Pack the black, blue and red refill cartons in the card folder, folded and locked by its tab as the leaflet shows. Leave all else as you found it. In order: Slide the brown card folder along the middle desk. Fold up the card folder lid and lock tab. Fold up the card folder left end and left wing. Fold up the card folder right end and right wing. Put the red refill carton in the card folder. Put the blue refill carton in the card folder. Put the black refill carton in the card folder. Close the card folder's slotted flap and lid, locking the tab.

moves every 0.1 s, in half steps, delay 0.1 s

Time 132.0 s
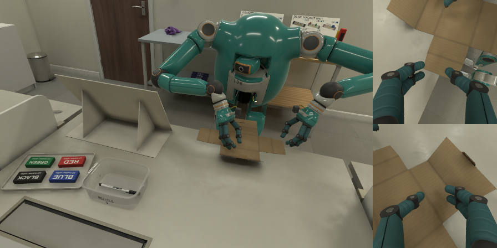C533 R558639432540577451432489428042t500471645i512527647m488531648e474604505 L612636434451587488488507599040t500529646i512472646m488472646e708572462

R567490505513472515500 L546520558499480533500
R564498506513472513500m500498500 L539518554500484529500e523440550
R550502505510478510500 L526516547499488522500e516470539
R542502505508482508500 L520516539499490520500
R544500504508482508500 L514520538500488518500
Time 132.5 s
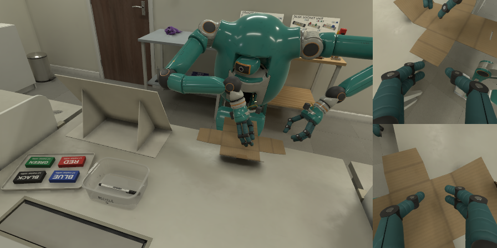C533 R573638434539586468451490413040t500471645i512527647m488528647e485599490 L622640448434572478472504596040t500529646i512472646m488472646e718556478

R554500504510476510500 L501540548500486518500
R564502506513472513500 L486556554498488518500e523630604
R568506507513472515500 L485540538499492512500
R562512506511474513500 L495514513
R541526501506484508500 L500502500500500500500
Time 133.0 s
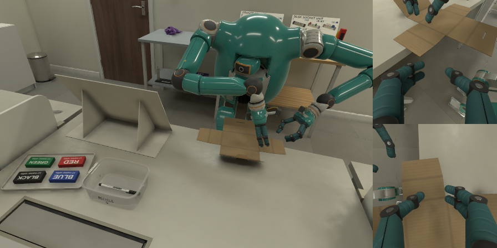C533 R589639436535593486474495404040t500471645i512528647m488528647e500594477 L620649459427561471463500593040t500529646i512472646m488472646e724577499

R521538499
R506528499
R500510500
hold
hold
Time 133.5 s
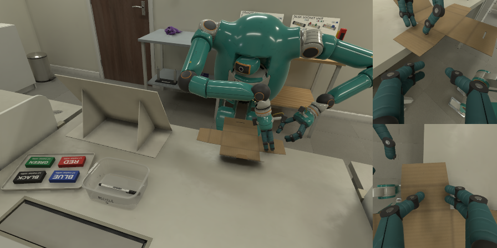C533 R594644436533594489479496402040t500471645i512528647m488527647e507595475 L620650458427562471463500593040t500529646i512472646m488472646e724577499

L491520496500498500500
Rm500501500 L479540493e486566515
L472542489500498500500e479578518
L470534487500498500500e477568511
L471520481e479554501
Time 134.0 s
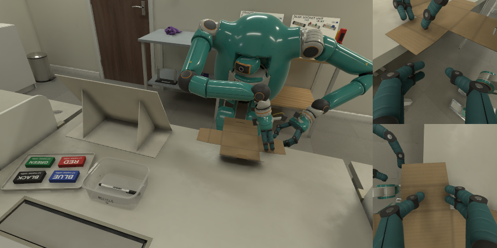C533 R594644436533594489479496402040t500471645i512528647m488528646e507595475 L616657457427561470462500593040t500529646i512472646m488472646e721588501

L472500477e483540494
Rm500501501 L483474484500502498500e496504483
L494452490501504496500
L492444490504514491500
L481444485506524485500
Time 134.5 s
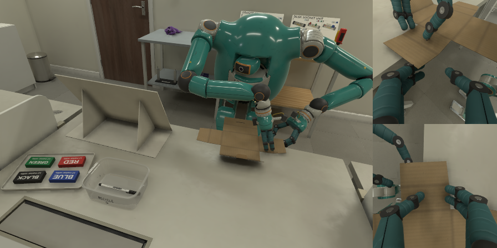C533 R594644436533594489479496402040t500471645i512528647m488528646e507595475 L611652453428563472464500593040t500529646i512472646m488472646e719594498

R500504500 L472454487506528481500
Rt500500501m500501501 L468466495504526481500
L480480499503518488500
L496494501501506496500i500500501
L511512498499492506500
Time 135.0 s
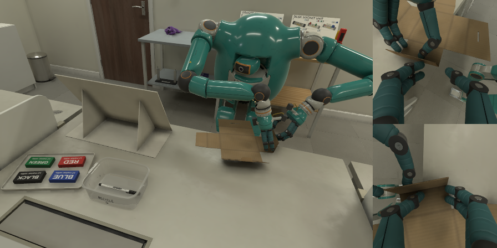C533 R594644436533594489479496402040t500471646i512528647m488527646e507595475 L605642451433574489483500599040t500529646i512472646m488472646e715582476

L521526499497482514500
L525530500496478516500
R500500500 L522528501497480514500
R500484500 L514518501498488510500
R494468501m500502501
